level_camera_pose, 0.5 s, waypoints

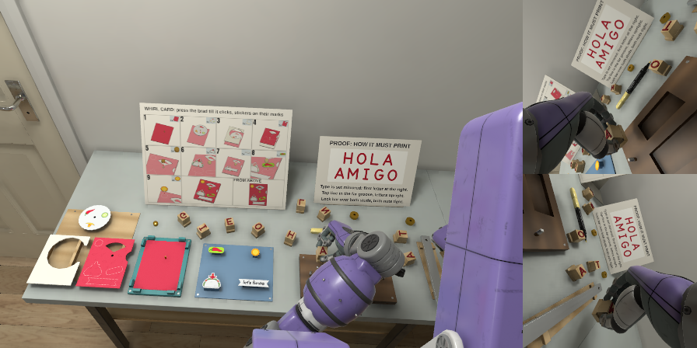R 519 805 477, 51 84 19, -36 0 93, 21, tips 16 28 124, 24 65 125, 7 64 125, -10 43 56. L 195 808 471, -44 90 2, -5 0 -100, 21, tips 15 -30 124, 24 -66 125, 6 -66 125, -10 -43 56. Base. Camera 894, 3 74 67, 100 -5 0
R630701369551584519464500593021t500500500i500500500m500500500r500500500 L549702368456590502495500400021t500500500i500500500m500500500r500500500 B500500500

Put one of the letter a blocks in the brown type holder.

R629701369551584519464500593006t501514496i499493498m500493497r500499500 L549702368456590502495500400006t501487496i499508498m500506498 B497480499
